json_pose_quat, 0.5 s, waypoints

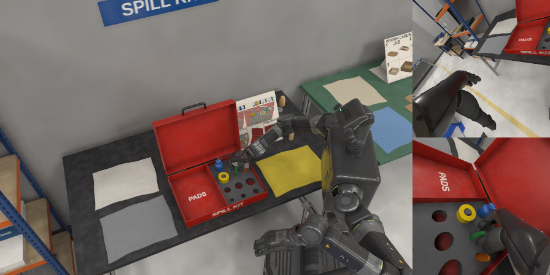R 473 -148 79, -1 -2 -100, 97 -25 -1, 10, tips 15 33 124, 24 57 126, 6 58 126, -10 42 56, -22 42 51. L 268 397 337, 0 0 -100, -100 0 0, 96, tips 15 12 123, 21 -106 124, 4 -106 125, -13 -107 122, -28 -104 102. Base. Camera 341 983 1484, 17 -68 -71, -98 -19 -5
{"right": {"position": [0.473, -0.148, 0.079], "rotation": [0.003, 0.791, 0.612, -0.010], "gripper": 0.010, "thumb": [0.015, 0.033, 0.124], "index": [0.024, 0.057, 0.126], "middle": [0.006, 0.058, 0.126], "ring": [-0.010, 0.042, 0.056], "little": [-0.022, 0.042, 0.051]}, "left": {"position": [0.268, 0.397, 0.337], "rotation": [0.001, 0.707, -0.707, 0.001], "gripper": 0.096, "thumb": [0.015, 0.012, 0.123], "index": [0.021, -0.106, 0.124], "middle": [0.004, -0.106, 0.125], "ring": [-0.013, -0.107, 0.122], "little": [-0.028, -0.104, 0.102]}, "base": [0.000, 0.000, 0.000]}

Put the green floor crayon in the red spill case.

{"right": {"position": [0.474, -0.147, 0.065], "rotation": [0.005, 0.791, 0.612, -0.005], "gripper": 0.000, "thumb": [0.016, 0.042, 0.122], "index": [0.023, 0.052, 0.124], "middle": [0.006, 0.055, 0.124], "ring": [-0.010, 0.042, 0.057]}, "left": {"position": [0.268, 0.396, 0.337], "rotation": [0.001, 0.707, -0.707, 0.000]}, "base": [0.000, 0.000, 0.001]}
